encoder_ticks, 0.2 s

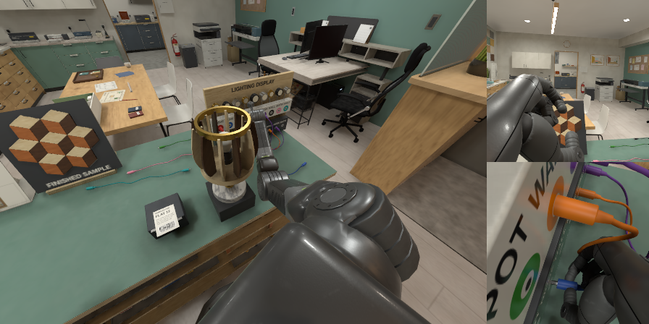R joints 39 22 28 66 -10 -85 85, 532 -578 56, 54 22 -81, -28 -86 -42, 0, tips 12 36 106, 19 56 109, 7 46 62, -10 43 56, -22 42 51. L joints 1 63 40 117 113 -53 15, 385 335 454, 38 -79 -48, -79 0 -62, 15, tips 18 -26 107, 17 -68 108, 7 -44 74, -10 -41 66, -21 -39 60. Torso joints 372. Base. Head -44 45. Camera 46 -56 607, 50 -49 -71, -70 -71 0
2488,2297,2370,2800,1938,1079,3015,0,12,36,106,19,56,109,7,46,62,-10,43,56,-22,42,51,2060,2769,2501,3375,3334,1447,2222,15,18,-26,107,17,-68,108,7,-44,74,-10,-41,66,-21,-39,60,372,0,0,2048,1543,2562

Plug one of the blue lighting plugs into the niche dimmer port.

2501,2299,2364,2783,1936,1089,3018,0,21,62,87,24,31,89,7,46,63,-10,43,56,-22,42,51,2060,2769,2499,3375,3334,1448,2221,15,18,-26,107,17,-68,108,7,-44,74,-10,-41,66,-21,-39,60,372,0,0,2049,1543,2562
